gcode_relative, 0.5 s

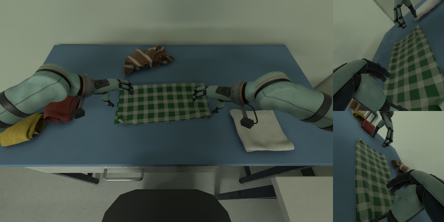R 451 -130 867, 12 18 -98, 54 81 22, 65, tips 12 0 104, 18 78 106, 4 78 105. L 477 157 868, 12 -18 -98, -55 80 -22, 66, tips 13 0 104, 17 -79 105, 3 -79 105. Base. Head 0 48. Camera 166 0 1298, 52 0 -86, 0 -100 0

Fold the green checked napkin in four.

T1 G91 G1 X-2.7 Y56.2 Z1.9 A-3.0 B2.3 C15.6 S66.0
T2 G91 G1 X42.7 Y-50.7 Z2.4 A3.4 B1.9 C-12.3 S66.3
